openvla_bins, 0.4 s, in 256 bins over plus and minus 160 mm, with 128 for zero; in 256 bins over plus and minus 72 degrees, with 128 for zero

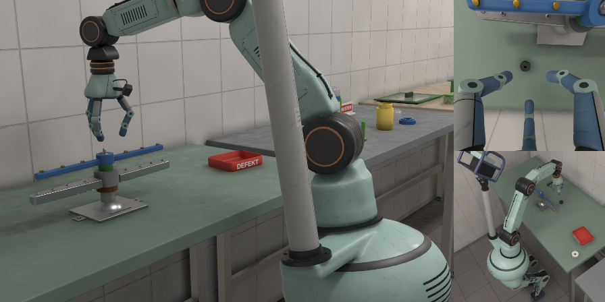R -305 -47 1377, 1 97 24, -93 9 -34, 62, tips 0 -39 146, 34 19 146, -34 19 147. Base. Camera 415, -2 -97 -22

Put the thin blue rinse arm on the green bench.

138 127 72 129 181 140 112 128 128 128 128 128 128 128 128 128 128 128 128
